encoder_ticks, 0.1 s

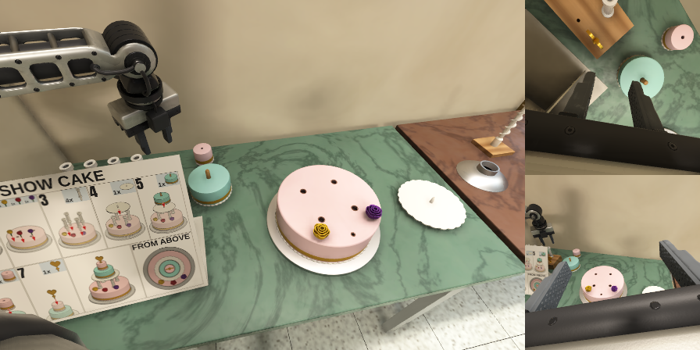R joints 5 57 75 135 -59 87 -7, 258 -308 556, 76 63 -16, 65 -73 22, 110. L joints 95 67 -99 106 -104 88 104, 446 374 237, 12 22 -97, 91 -42 2, 43. Torso joints 459. Base. Head 18 46. Camera 116 25 573, 66 21 -72, 31 -95 0
2104,2694,2900,3583,1376,3034,1968,110,3133,2816,920,3252,868,3047,3234,43,459,0,0,2048,2253,2574

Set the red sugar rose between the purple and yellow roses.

2105,2694,2900,3583,1376,3034,1968,110,3125,2887,926,3230,866,3056,3240,43,459,0,0,2048,2252,2573
